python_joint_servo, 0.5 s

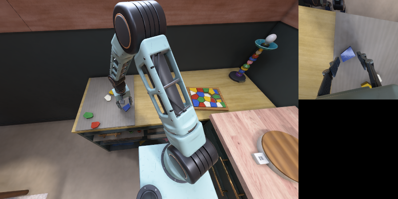R joints -27 40 7 109 -11 28 19, 434 262 879, 5 2 -100, -40 92 0, 68. Torso joints 414. Base. Head -6 54. Camera -8 128 1540, 58 -6 -81, -10 -100 0
arm.servo_j([-0.476, 0.705, 0.129, 1.907, -0.199, 0.484, 0.334])
arm.gripper.move(0.068)
torso.move(0.414)
base.move(0.000, 0.000, 0.000)
head.move(-0.099, 0.949)

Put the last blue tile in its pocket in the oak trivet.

arm.servo_j([-0.485, 0.748, 0.118, 1.898, -0.205, 0.450, 0.340])
arm.gripper.move(0.071)
head.move(-0.101, 0.946)
